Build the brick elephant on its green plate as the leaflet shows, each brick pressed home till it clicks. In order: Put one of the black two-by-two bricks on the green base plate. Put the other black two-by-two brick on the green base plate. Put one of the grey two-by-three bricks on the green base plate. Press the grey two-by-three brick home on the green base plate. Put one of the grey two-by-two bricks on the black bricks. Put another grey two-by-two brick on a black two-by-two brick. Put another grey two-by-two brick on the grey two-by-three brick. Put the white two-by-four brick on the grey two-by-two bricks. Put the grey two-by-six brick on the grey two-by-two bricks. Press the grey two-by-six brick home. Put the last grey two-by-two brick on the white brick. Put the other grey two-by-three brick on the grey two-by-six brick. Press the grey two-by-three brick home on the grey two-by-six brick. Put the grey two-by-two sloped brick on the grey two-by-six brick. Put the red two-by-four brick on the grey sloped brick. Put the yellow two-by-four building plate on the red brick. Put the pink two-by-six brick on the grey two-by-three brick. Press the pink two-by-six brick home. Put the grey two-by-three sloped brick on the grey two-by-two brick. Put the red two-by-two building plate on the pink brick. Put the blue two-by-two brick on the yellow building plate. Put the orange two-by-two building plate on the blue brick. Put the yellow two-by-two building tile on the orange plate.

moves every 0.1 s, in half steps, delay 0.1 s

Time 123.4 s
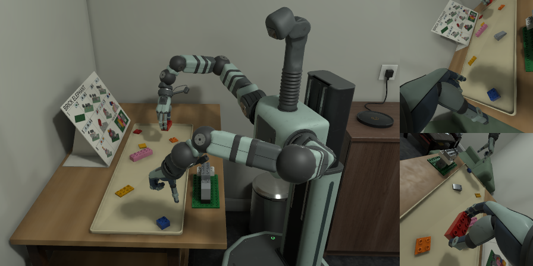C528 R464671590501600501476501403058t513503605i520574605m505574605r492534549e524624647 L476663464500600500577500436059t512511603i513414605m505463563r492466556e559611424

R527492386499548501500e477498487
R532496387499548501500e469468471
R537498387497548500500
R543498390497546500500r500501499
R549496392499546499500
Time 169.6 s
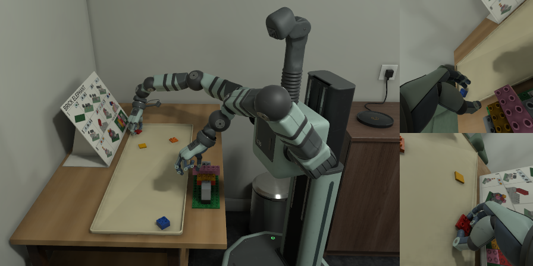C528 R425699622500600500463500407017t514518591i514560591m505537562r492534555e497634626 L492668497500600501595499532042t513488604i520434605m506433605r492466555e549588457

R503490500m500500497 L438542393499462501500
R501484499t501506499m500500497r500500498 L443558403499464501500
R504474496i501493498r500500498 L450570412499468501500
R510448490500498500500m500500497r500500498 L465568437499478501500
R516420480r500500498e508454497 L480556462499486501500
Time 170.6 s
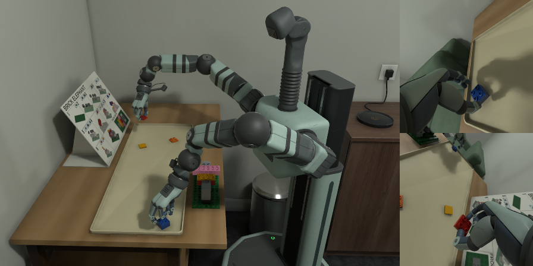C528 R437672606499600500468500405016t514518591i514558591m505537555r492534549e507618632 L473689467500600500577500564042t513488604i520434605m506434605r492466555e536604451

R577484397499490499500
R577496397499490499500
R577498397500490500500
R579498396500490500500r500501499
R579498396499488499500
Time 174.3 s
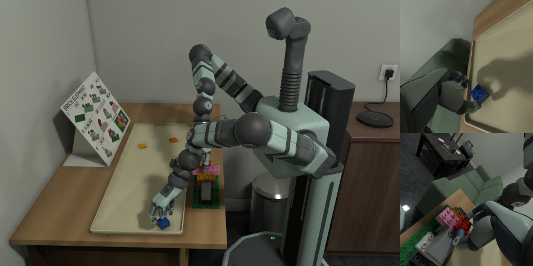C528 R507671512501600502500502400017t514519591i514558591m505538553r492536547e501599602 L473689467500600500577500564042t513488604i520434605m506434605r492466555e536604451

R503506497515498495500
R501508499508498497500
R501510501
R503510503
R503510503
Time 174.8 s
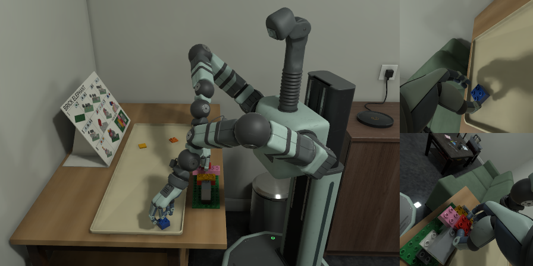C528 R507673512504599512502511401017t514519591i514558591m505538553r492536547e501598597 L473689467500600500577500564042t513488604i520434605m506434605r492466555e536604451

R501506499
R498504496
R499502501
R502500507
R504500504
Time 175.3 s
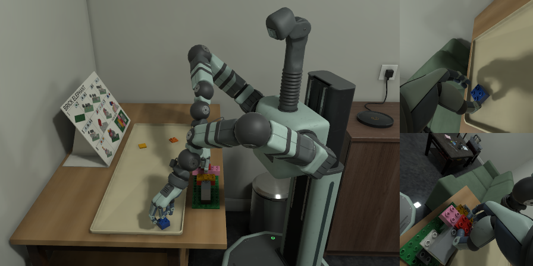C528 R507674512504599511502511401017t515519591i514558591m505538553r492536547e500599597 L473689467500600500577500564042t513488604i520434605m506434605r492466555e536604451

R507500498
R503500494
R496500496
R499500501
R506500505
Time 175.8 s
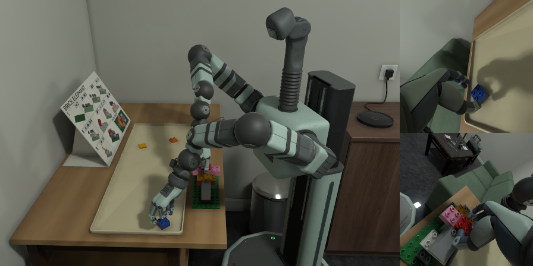C528 R507674512504599511502511401017t515519591i514558591m505538553r492536547e500599596 L473689467500600500577500564042t513488604i520434605m506434605r492466555e536604451

R506502505
R503504500
hold
hold
hold
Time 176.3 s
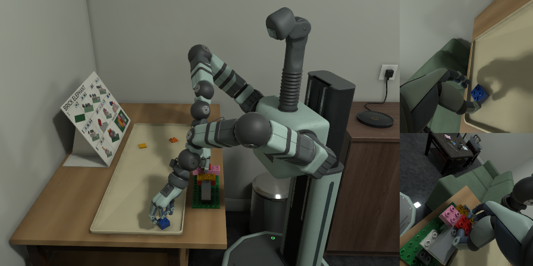C528 R507674512504599511502511401017t514519591i514559591m505538553r492536547e500598597 L473689467500600500577500564042t513488604i520434605m506434605r492466555e536604451

hold
Rt499506498
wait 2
R500502500t499503499i500496499
R500500500t500501500i500499500
R501498499t500499500i500501500
hold
R503498500t500498500i500502500
R501496501
R501490501t499497500i499503500
R503484500t499498500m500499504r500499504
R503484500m500499506
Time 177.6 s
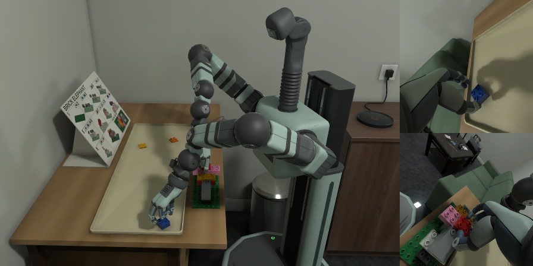C528 R507673512504599511502511401020t514516591i514561591m505538553r492536547e501598597 L473689467500600500577500564042t513488604i520434605m506434605r492466555e536604451

R501486501496500502500t500503500i500498500m500499509r500498508
R501490501494502503500t501506500i501495500
R501494501493502502500
R503498500492502503500i500495500
R503500503490502505500i500495500
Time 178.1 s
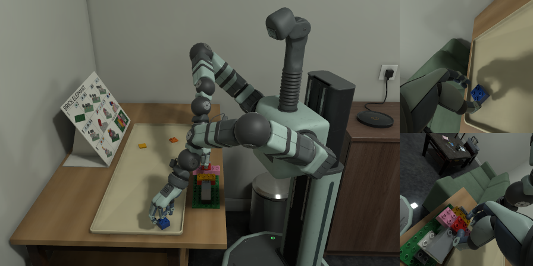C528 R507670512503600508501508400015t514520591i514559591m505536562r492533555e502598599 L473689467500600500577500564042t513488604i520434605m506434605r492466555e536604451

R501500501492502503500t500501499i501495500
R501500501493500502500t500502499i501495500
R503500500496500502500t500503500i501495500
R503502500t500504500i500495500
R503502500499500501500t500504500i500495500
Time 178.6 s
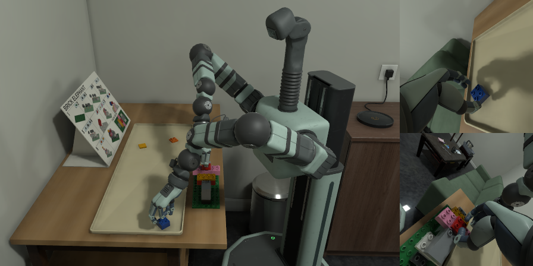C528 R507670512500600501500501400009t515523590i515552592m505536563r492534556e502599603 L473689467500600500577500564042t513488604i520434605m506434605r492466555e536604451

R503502500t500504500i500495500
R501504501t500503500i501495500
R501508501t500503500i501495500
R503514500t500504500
R503518500t500504500e486514495
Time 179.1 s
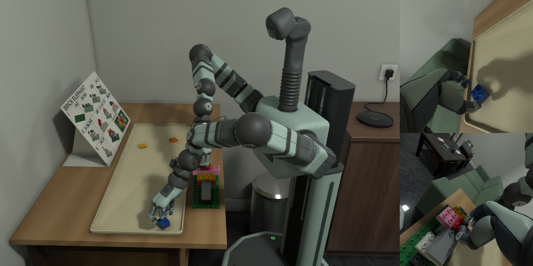C528 R507672512500600500500500400000t515528591i516544592m505536563r492534556e501600603 L473689467500600500577500564042t513488604i520434605m506434605r492466555e536604451

R503522503t500504500
R502524504t500504500 L501500501
R502524504
Rt500503501
hold
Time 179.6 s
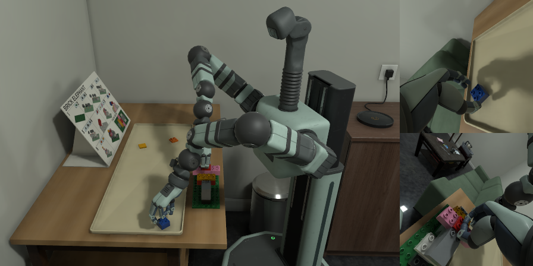C528 R507673512500600499500499400000t515532589i517541589m505536563r492534556e500601602 L474689467500600500577500564042t513488604i520434605m506434605r492466555e536604451

hold
hold
R502504504t500496501i498510502 L497506500
R502488504t500492502i498515503 L496514502
R501480501t500493501i497515502 L499520501
R504480501i499507500 L503520500t500498500i500502500m500501500
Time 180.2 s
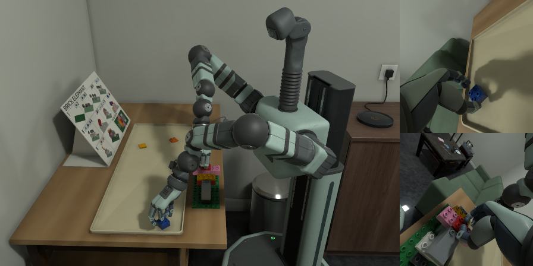C528 R507672512500600500500500400003t515528591i515552592m505536563r492534556e500601603 L473691467500600500577500564042t513488604i520434605m506434605r492466555e535605452

R502484507500502500500i500499500 L504514501t500495500i500505500m500505500
R495488520500506500500 L503510500
R482492549500516500500 Lt500495500i500505500m500505500e494512495
R470496576500524500500 L501504501t500496500i500505500m500505500
R461498600500530500500 Lt500496500i500505500m500505500
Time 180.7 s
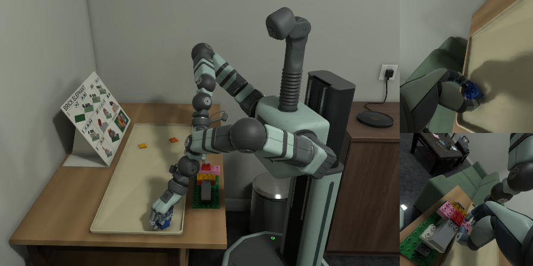C528 R504668520500600500491500400007t515526591i515554592m505536563r492534556e503600609 L473695467500600500577500564031t513483604i520439605m506439605r492466555e534607451

R457500613500534500500t500498500i500501500 Lt500496500i500501500m500502500
R456500617500536500500t499495500i499505499e547562605 Lt501491498i500505499m499503499r500500499
R454500619501536501500t499491500i499508500e551572595 L503498500500502500500t502480494i499510497m499508497r500500498
R453500618503536500500t499492499i499510499e551576580 L506492503500504500500t503472490i499514496m499513495
R454500616503536500500t499491500i499509500e543586565 L513478512500506500500t502474491r500500498
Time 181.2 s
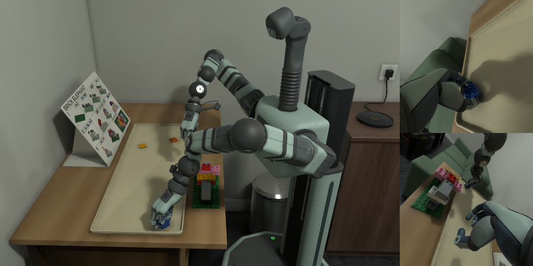C528 R491669551500600499460499409016t514520591i514559592m505536563r492534556e516614637 L473695468500600500578500563027t513480604i520441605m505441605r492466554e534608451

R454504616503536500500e539588552 L532452533500516500500t502474491i498516496m500514495r500500498
R452514619503538500500 L551426553500528500500r500500498
R453532618501538501500 L569410570501538501500i498516495r500500498
R454552616501536501500t500499500 L580408581501544501500
R456570612504534501500e546578518 L584416586500548500500t503473490r500500498
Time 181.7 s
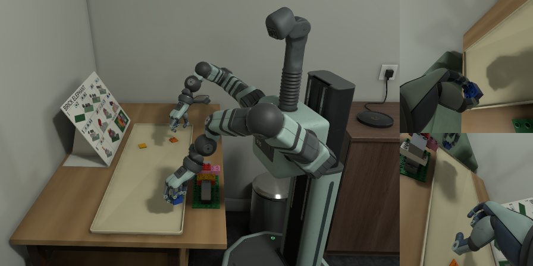C528 R478674583500600498431499428026t513513591i513566592m505536563r492534556e528640652 L485678481499600500590501543026t513480604i520442606m506442605r492466551e543597450

R459578602504532501500e550554514 L582428588501548499500
R471572577504524501500e541534509 L576454580501544499500
R483558547503516500500 L569480570500538500500i498514495r500499498
R492536520 L547496549501528499500
R497516506501502501500 L526504527501516499500
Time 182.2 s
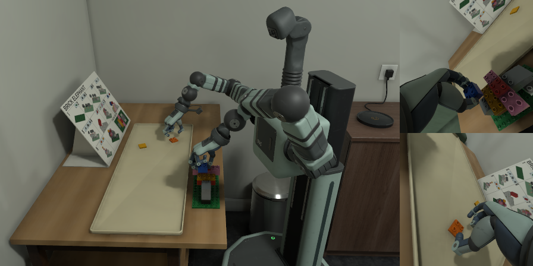C528 R470692603501600499417501445027t513512591i513566592m505536563r492534556e539655655 L506665502499600499600501504026t513480604i520442605m506442605r492466549e558586451

R499504499 L512508511
L506510503r500499499
hold
hold
hold
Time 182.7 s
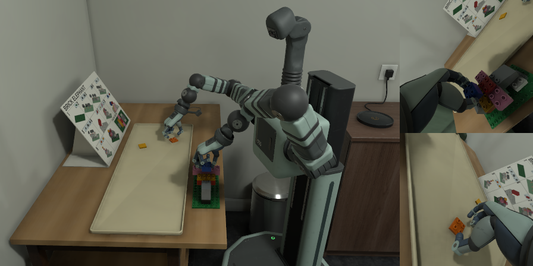C528 R469693603500600500417500445027t513512591i513566592m505536563r492534556e540655655 L508667505500600500600500500026t513480604i520442605m506442605r492464547e557585452

hold
hold
R503498497
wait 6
L501504496499500499500
L501510493497500497500e486508500
L503514494
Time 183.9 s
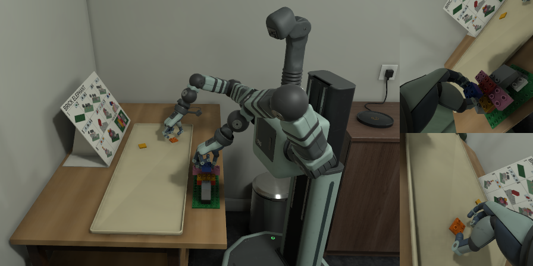C528 R469693603500600500417500445027t513512591i513566592m505536563r492534556e540655655 L508667505500600500600500500026t513480604i520442605m506442605r492464547e557585452

L503518497
L501520501
L502518504
L502514504
L500512503
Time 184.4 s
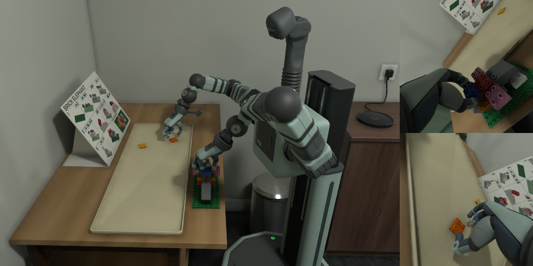C528 R469693603500600500417500445027t513512591i513566592m505536563r492534556e540655655 L508672504501600499600499500026t513480604i520442605m506442605r492464547e553587453

L503506500
L508500500
L504500498
L497500500
L497500497
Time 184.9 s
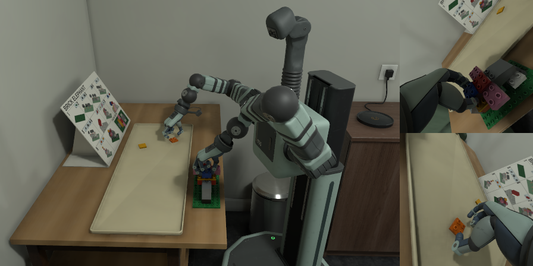C528 R469693603500600500417500445027t513512591i513566592m505536563r492534556e540655655 L508673505501600499600499500026t513480604i520442605m506442605r492464547e552587454

L503500497
L508500497
L510500498
L503500500
L494502500499500501500
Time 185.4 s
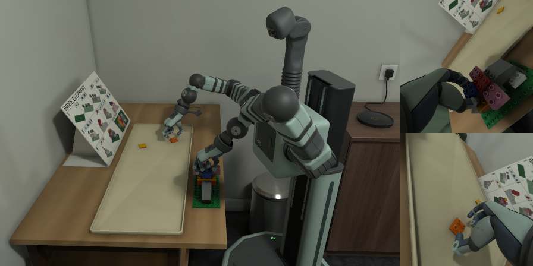C528 R469694603500600500417500445027t513512591i513566592m505536563r492534556e540655655 L508673505501600499600499500026t513480604i520442605m506442605r492464547e552587454

L496506499
L503512497
L506518497
L504520498
L506516497
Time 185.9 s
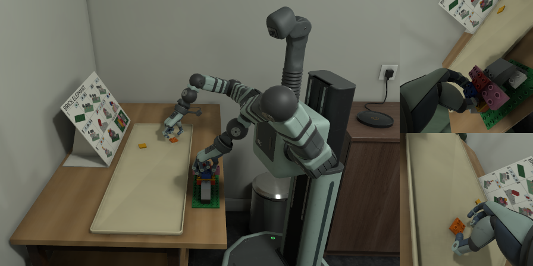C528 R469693603500600500417500445027t513512591i513566592m505536563r492534556e540655655 L507674505500600499600500500026t513480604i519442605m506442605r492464547e551588455

hold
R501498499
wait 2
R501506499 L506508497t502479494i499511498m499510497
R503514500 L506502497t501493498i500504499m500503499
R503518500 L504500498t500501500i500500499m500501500
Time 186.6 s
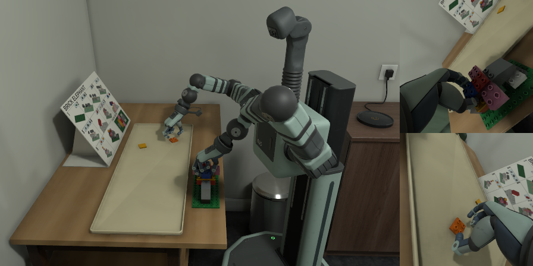C528 R470694603500600500417500445027t513512591i513566592m505536563r492534556e540655655 L507674505500600499600500500026t513480604i520442605m506442605r492464547e551588455

R503518500 L504498498i500500499m501500500
R503514500 L504496498t500501500i500499500m500499500
R503508500t500502500i500498500
R501504499t500505500i500495500 L503490500t500502500i500497501m500497500
R501504499 L501478499t500503500m500497500
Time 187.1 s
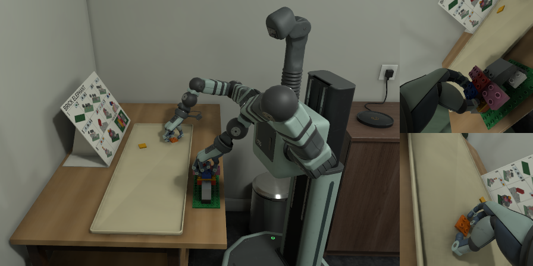C528 R470699604500600500417500445026t513512591i513566592m505536563r492534556e542657655 L508674505501600498600499500031t513483604i520440605m506440605r492464547e552587454

Ri501495500 L501452496t500502500
Ri501495500 L504428490500498500500t500502500m500499500r500501503e546488474
Ri501495500 L507414469500494500500t500500501r500502505e560492460
Rt501502500i501495500 L508410445501490499500m499500500r500502505
Rt501499500i500499500 L510412416501486501500t500499500r500501505
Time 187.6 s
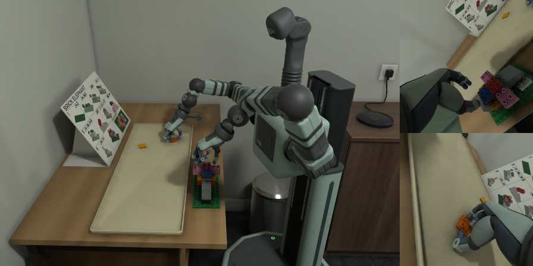C528 R469699604500600500417500445018t513517591i514560592m505536563r492534556e542657655 L508659502501600498600499502036t513486604i520438605m506437605r492465550e562585449

Rt500502499i500498499m500500499r500500499 L514422395500484500500i500499500
Rt500505498i500496498m500500497r500500498 L516444383500482500500r500500503
Rt500507498i501494498r500500497 L516470381500482500500
R501496499t500505499m500500497 L513488381500480500500e543544445
R501490499t500506499i501493498m500500497r500500498 L513498381500480500500
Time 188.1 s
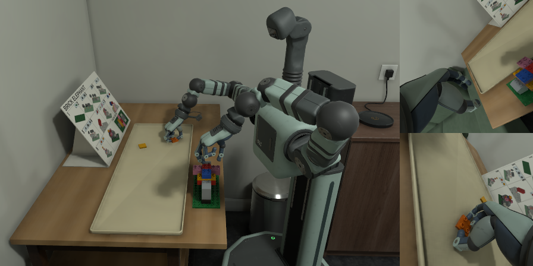C528 R470699603500600500417500445016t514518590i514558591m505537560r492534554e542657655 L511642474500600499599500517035t513485604i520437605m505437605r492466555e583590433

R501484493500502500500r500500498 L513502381500480500500
R502476480500504500500i501493498m500500497r500500498 L516500381499480501500
R503450456500506500500t500507498r500500498 L517500382497482500500e537536475
R503426429500510500500 L515502385499482499500e533528482
R504412405500514500500m500500498r500500498 L512502396500484500500e526522486
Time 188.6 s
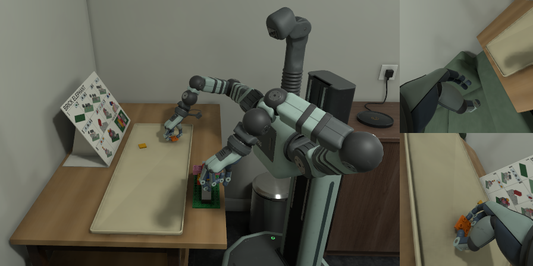C528 R470693599501600500415500447016t514518591i514558591m505537556r492534551e537653655 L514641442500600500594500534035t513485604i520437605m505437605r492466555e593603421

R505406389500516500500 L510502416500486500500e520516491
R510412386500518500500 L505500447499490501500
R515424388499518501500t501507497m500501498r500501499e436354416 L502500474
R520450390499518501500e453358401 L503498491
R525474394500520500500e465370385
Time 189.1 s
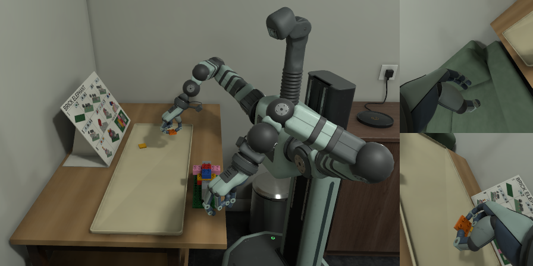C528 R472670570500600500408500460016t513518591i514558592m505537554r492534549e516620640 L515641422500600500590500544035t513485604i520437605m505437605r492466555e598607419

R530490394499518499500e472394375
R536496397497518500500r500501499e476416368
R545500399497518500500e494424360
R549500404499518499500e515430358
R556498408500518500500e525446362
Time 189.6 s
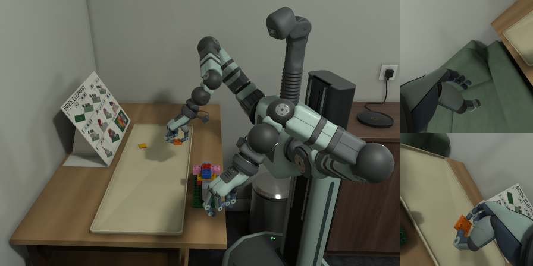C528 R480667541500600500403500476016t514519591i514558592m505538553r492535548e510592606 L515641422500600500590500544035t513485604i520437605m505437605r492466555e598607419

R562498407499518501500
R566498411499518501500
R568498416499516499500
R567498423499516499500
R559500434500514500500
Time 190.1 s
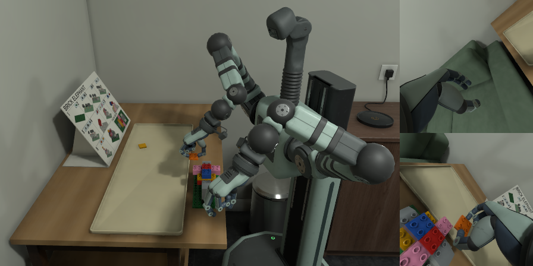C528 R497667516500600500400500493016t514519591i514558592m505538553r492536547e520582570 L516641422500600500590500544035t513485604i520437605m505437605r492466555e598607419

R542502455500510500500
R526502475
R511506491
R503510500e491510489
R500508503
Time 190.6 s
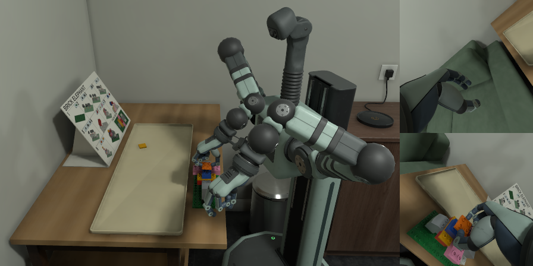C528 R507668504500600500400500501016t514519591i514558592m505538553r492536547e528582556 L516641422500600500590500544035t513485604i520437605m505437605r492466555e598607419

hold
hold
R502498504500502500500
hold
hold
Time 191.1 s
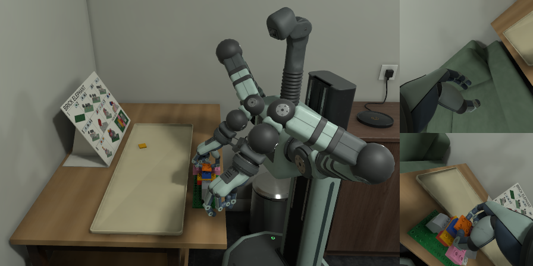C528 R507669504500600500400500501016t514519591i514558592m505538553r492536547e526583555 L516641422500600500590500544035t513485604i520437605m505437605r492466555e598607419

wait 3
R502500504
hold
R500500503
hold
hold
Rt499506497r499501499
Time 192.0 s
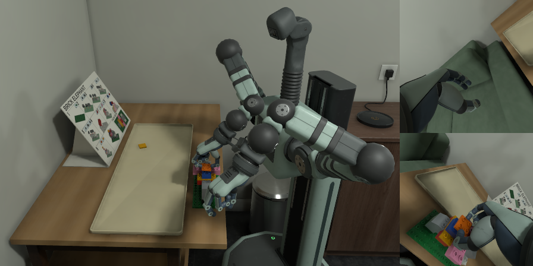C528 R507669504500600500400500502016t514519591i514558592m505538553r492536547e526583555 L516641422500600500590500544035t513485604i520437605m505437605r492466555e598607419

hold
hold
R502502504494500495500
R502504504488502489500
R500504506485502486500
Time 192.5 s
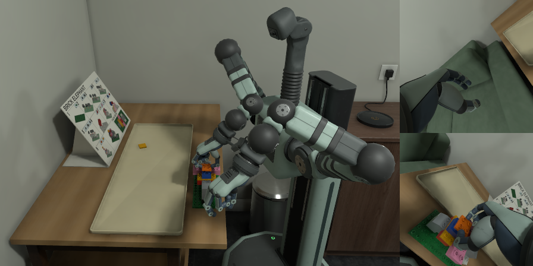C528 R507669504503600497400503502016t513519591i514558592m505538553r491536546e525583557 L516641422500600500590500544035t513485604i520437605m505437605r492466555e598607419

R500506506485502489500
R503512503490502493500
R506514500497500497500
R500508503
R497502506
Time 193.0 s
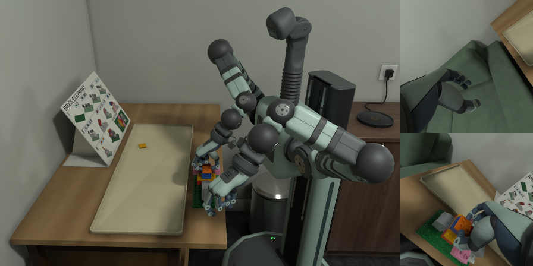C528 R508672504510599489401510502016t513519591i514558592m505538553r491536546e519585561 L516641422500600500590500544035t513485604i520437605m505437605r492466555e598607419

R500502506
R507500504
R503500500
R497500497
R496500502
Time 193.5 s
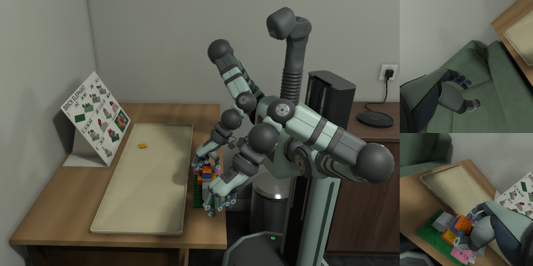C528 R508672505510599489401510502016t513519591i514558592m505538553r491536546e519585561 L516641422500600500590500544035t513485604i520437605m505437605r492466555e598607419

R497500509
R503500506
R507500498
R506502500
R501504501
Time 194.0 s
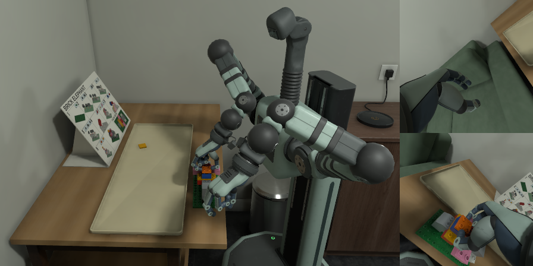C528 R508672505510599489401510502016t513519591i514559592m505538553r491536546e519585561 L515641422500600500590500544035t513485604i520437605m505437605r492466555e598607419

R500504503
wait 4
R500502503t500503499i500496499
R500500503t501500500i500499500
Rt500499500i500501500
R500498503
Rt500498500i500502500
R500496503i500502500
R502490504t500497500i500504500m500499502r500499502
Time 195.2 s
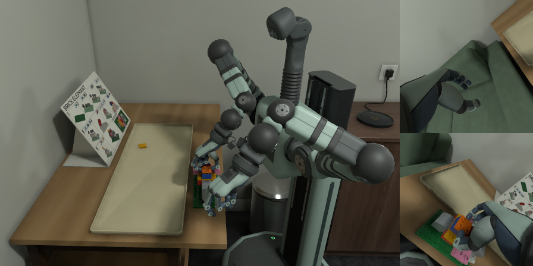C528 R507672505510599489401510502018t513518591i514560592m505538553r491536546e519585561 L515641422500600500590500544035t513485604i520437605m505437605r492466555e598607419

R503486503t500498500i499503500m500500505r501498505
R501486501501500501500t500499500m500500505r501498506
R501486501503498503500t501502500i500497500m500500508r501498507
R501490501504498504500t501505500i501495500r500499505
R502494504504498507500t501505500i501495500
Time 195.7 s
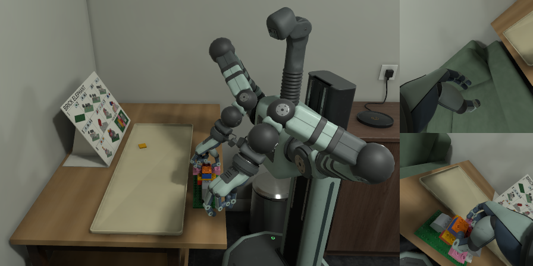C528 R508669505509599491400509502022t513516591i513563592m505537559r492534552e521583562 L516641422500600500590500544035t513485604i520437605m505437605r492466555e598607419

R502498504507496510500i500495500m500500501
R503500503510494510500t500502500i500495500
R503500503507496507500t500502500i500495500
R501500501504498504500t500502500i501495500
R500500503504498504500t501503500i501495500
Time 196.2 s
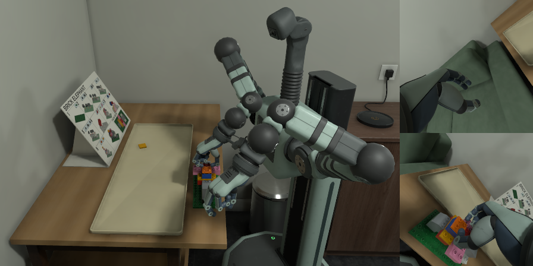C528 R508669505502600498400502499012t514521591i514555592m505537562r492534555e525582559 L516641422500600500590500544035t513485604i520437605m505437605r492466555e598607419

R502500504t501504500i501495500
R503502503501500501500t500504500i500495500
Rt500504500i500495500
R500504503t500503500i501495500
R500508503t500503499i501494499
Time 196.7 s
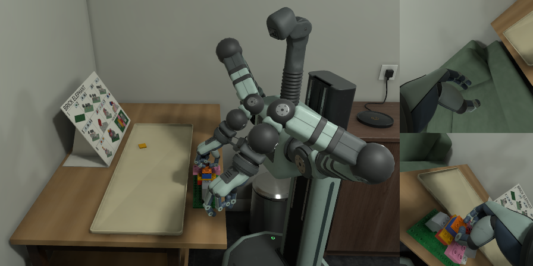C528 R508669505500600500400500498004t515526591i515548592m505537562r492534555e526582557 L516641422500600500590500544035t513485604i520437605m505437605r492466555e598607419

R501514501t500504499
R503518503t500504500
R503522503t500503501i500499500
R501524501t500503501
hold
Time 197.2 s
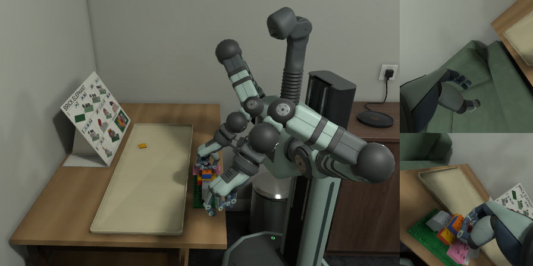C528 R508672505500600500400500498000t514532589i516542591m505537562r492534555e526583555 L516641422499600500590501544035t513485604i520437605m505437605r492466555e598607419

R499520501
L496500502
hold
hold
R499502501t500498503i499507501
R499486501t500494503i498512501
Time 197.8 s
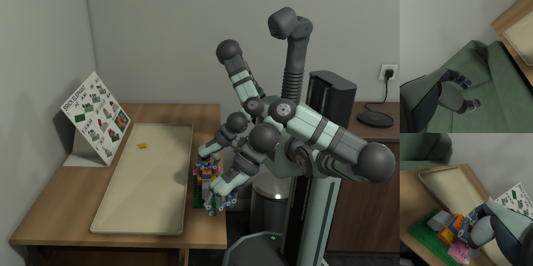C528 R508672505500600500400500499000t514533588i516542591m505537562r492534555e526584555 L516641422499600500590501544035t513485604i520437605m505437605r492466555e598607419

R499478501t500491503
R502478504t500494501i499507500e499496510 L503496503500500500500
R499484510t500498500i500502500
R488490519499498501500
R467494541499496501500i500499500
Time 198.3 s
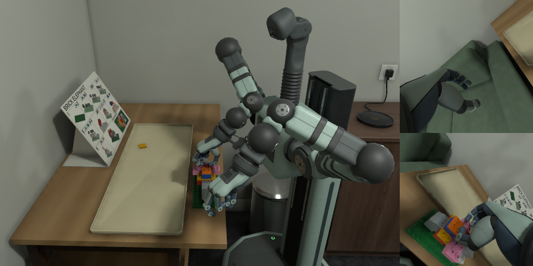C528 R507668506500600500400500498007t514525591i515554592m505537562r492534555e526582558 L516641422500600500590500544035t513485604i520437605m505437605r492466555e598607419

R448498564500492500500
R435500584500490500500
R425500594500488500500t500498500i500502500
R421500599500488500500t500494500i499505500e452526622
R423500597500488500500t500491500i499508500e459538626
